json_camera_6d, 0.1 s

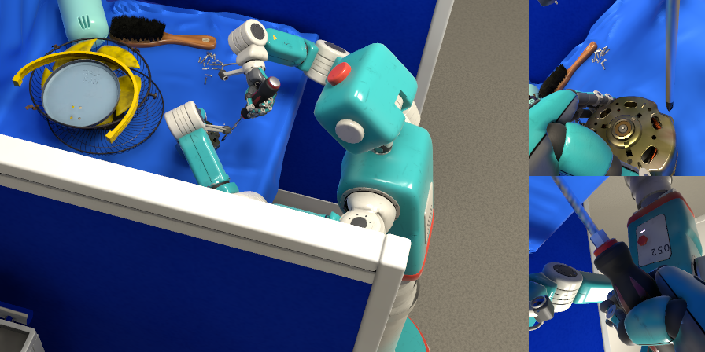R -25 -117 1672, -31 71 -63, 73 60 32, 0, tips 9 33 77, 14 31 80, 3 25 76, -8 31 78, -18 31 70. L -125 -83 1776, 10 58 81, 4 81 -59, 63, tips 10 11 80, 14 -71 81, 3 -70 83, -8 -71 79, -18 -64 70. Camera 1457, 4 -58 -81
{"right": {"position": [-0.025, -0.117, 1.672], "rotation": [-0.610, 0.356, 0.709, 0.729, 0.604, 0.324], "gripper": 0.000, "thumb": [0.009, 0.033, 0.077], "index": [0.014, 0.031, 0.080], "middle": [0.003, 0.025, 0.076], "ring": [-0.008, 0.031, 0.078], "little": [-0.018, 0.031, 0.070]}, "left": {"position": [-0.125, -0.083, 1.776], "rotation": [0.995, -0.088, -0.055, 0.039, 0.809, -0.587], "gripper": 0.063, "thumb": [0.010, 0.011, 0.080], "index": [0.014, -0.071, 0.081], "middle": [0.003, -0.070, 0.083], "ring": [-0.008, -0.071, 0.079], "little": [-0.018, -0.064, 0.070]}}

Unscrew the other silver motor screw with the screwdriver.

{"right": {"position": [-0.023, -0.125, 1.666], "rotation": [-0.586, 0.347, 0.733, 0.686, 0.693, 0.221], "gripper": 0.000, "thumb": [0.017, 0.055, 0.062], "index": [0.013, 0.015, 0.070], "middle": [0.003, 0.025, 0.077], "ring": [-0.008, 0.032, 0.077], "little": [-0.019, 0.029, 0.070]}, "left": {"position": [-0.128, -0.083, 1.773], "rotation": [0.984, -0.152, -0.095, 0.073, 0.824, -0.562], "gripper": 0.063, "thumb": [0.009, 0.022, 0.074], "index": [0.014, -0.085, 0.071], "middle": [0.003, -0.085, 0.073], "ring": [-0.008, -0.084, 0.071], "little": [-0.020, -0.081, 0.057]}}
